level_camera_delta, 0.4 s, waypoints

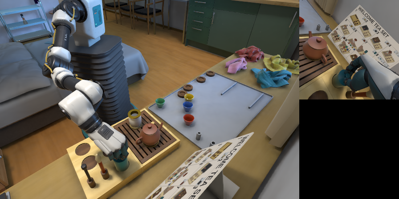R -126 513 337, 4 100 -1, 89 -4 -46, 8, tips 15 32 124, 24 55 126, 6 54 125, -10 43 56, -22 42 51. Base. Camera 631, -3 63 77, 100 4 0

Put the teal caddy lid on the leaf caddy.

R499501500500500500499t500499500i500501501m500501500r500500500l501499500 B500500500
